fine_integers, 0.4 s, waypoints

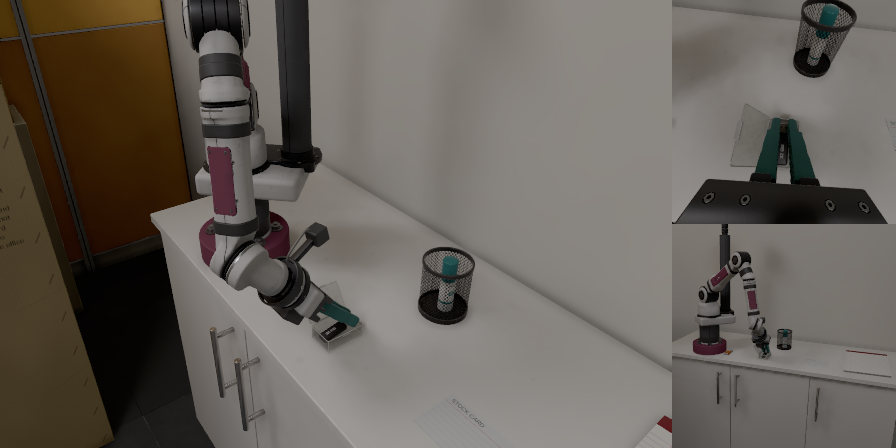R 199 224 32, -50 49 -72, 70 71 0, 11. Camera 841 306 588, -85 -13 -52, -15 99 0
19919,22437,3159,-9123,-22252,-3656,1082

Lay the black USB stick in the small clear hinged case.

19923,22453,2894,-9141,-22271,-3657,706
